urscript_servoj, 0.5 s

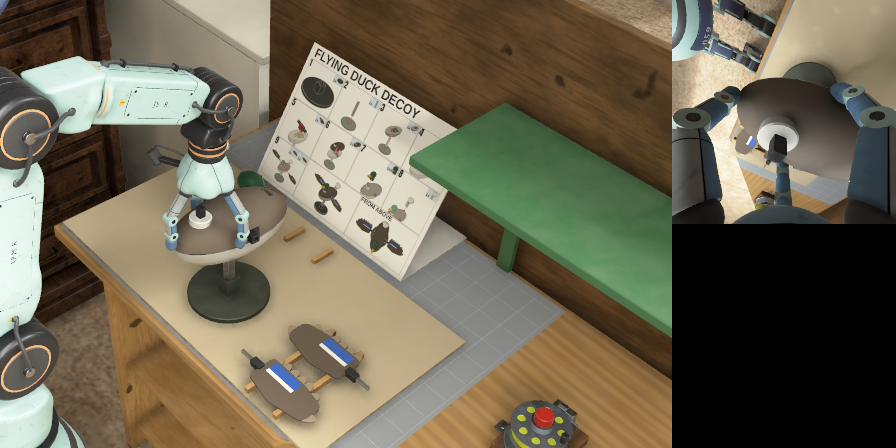R joints -3 -6 111 0 70 3, 335 18 198, -10 1 -100, 99 -1 -10, 113, tips 0 -61 149, 57 30 148, -60 32 147. Torso joints 151. Base. Camera -365 -949 1268, 54 52 -66, 72 -69 6
servoj([-0.0474, -0.1124, 1.9408, 0.0013, 1.2135, 0.0607])
rq_move(53)
set_thumb([0.000, -0.061, 0.149])
set_index([0.057, 0.030, 0.148])
set_middle([-0.060, 0.032, 0.147])
set_torso([0.151])
set_base([0.000, 0.000, 0.0000])

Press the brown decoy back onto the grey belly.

servoj([-0.0484, -0.1054, 1.9601, 0.0011, 1.1855, 0.0619])
rq_move(79)
set_thumb([0.000, -0.048, 0.149])
set_index([0.015, 0.018, 0.144])
set_middle([-0.017, 0.018, 0.144])
